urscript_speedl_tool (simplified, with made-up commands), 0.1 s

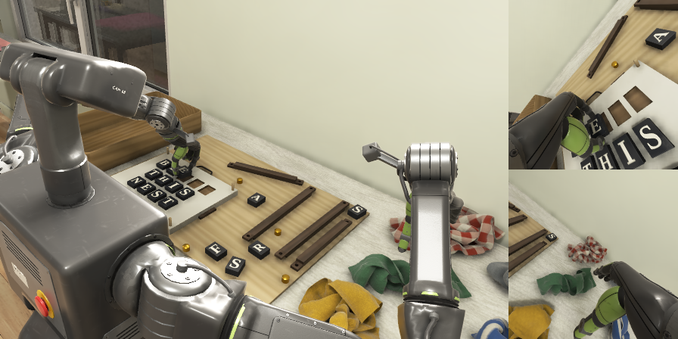R 332 505 629, 0 100 0, 66 0 75, 96, tips 15 -12 123, 21 106 124, 4 106 125, -13 107 122, -28 104 102. L -174 668 1077, -20 98 1, -66 -12 -75, 24, tips 15 -20 124, 15 -73 125, 6 -45 62, -10 -42 56, -22 -42 51. Base. Camera 724, 3 52 85, 100 -5 0

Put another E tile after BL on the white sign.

right: speedl(in_tool([0.000, 0.000, 0.000, 0.00, 0.00, 0.00]), a=5)
right: rq_move(0)
right: set_thumb([0.000, 0.000, 0.000])
right: set_index([0.000, 0.000, 0.000])
right: set_middle([0.000, 0.000, 0.000])
right: set_ring([0.000, 0.000, 0.000])
right: set_little([0.000, 0.000, 0.000])
left: speedl(in_tool([0.011, -0.017, 0.028, 0.06, -0.02, -0.11]), a=5)
left: rq_move(233)
left: set_thumb([0.000, 0.000, 0.000])
left: set_index([0.000, 0.000, 0.000])
left: set_middle([0.000, 0.000, 0.000])
left: set_ring([0.000, 0.000, 0.000])
left: set_little([0.000, 0.000, 0.000])
set_base([0.000, 0.000, 0.00])
